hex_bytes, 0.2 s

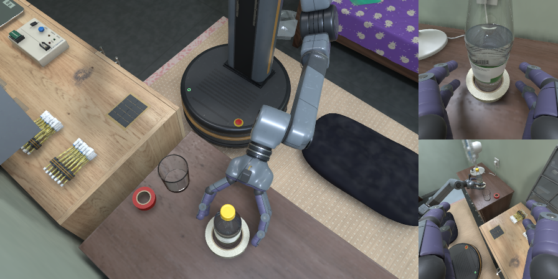R -329 467 739, 34 58 -74, -93 9 -36, 151, tips 22 -87 176, 22 87 176, -22 87 176, -22 -87 176. L 14 858 228, -38 51 -77, -90 0 44, 125, tips 22 73 176, 22 -72 176, -22 -73 176, -22 72 176. Camera 916, -4 88 48, 100 4 0

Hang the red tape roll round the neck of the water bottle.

8008007FF8008008000008008008008008008008008008008008008008878076207DE7B28212B5800800800800800800800800800800800800
